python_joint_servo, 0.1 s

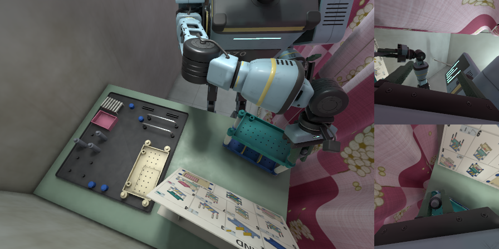R joints 132 -1 -97 73 -94 78 -116, 581 83 212, 42 6 -91, 19 -98 2, 21. L joints -24 4 3 143 -11 51 104, 252 223 224, 55 -24 80, -81 9 58, 110. Torso joints 430. Base. Camera 741 -231 741, -46 -4 -89, -2 100 -3
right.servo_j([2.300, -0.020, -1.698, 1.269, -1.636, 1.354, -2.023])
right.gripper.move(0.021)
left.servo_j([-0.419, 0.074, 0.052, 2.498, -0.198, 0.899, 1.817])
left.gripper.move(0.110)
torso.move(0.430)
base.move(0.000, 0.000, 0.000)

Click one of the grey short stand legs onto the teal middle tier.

right.servo_j([2.287, -0.058, -1.692, 1.214, -1.638, 1.338, -2.060])
right.gripper.move(0.000)
left.servo_j([-0.419, 0.075, 0.052, 2.498, -0.198, 0.898, 1.817])
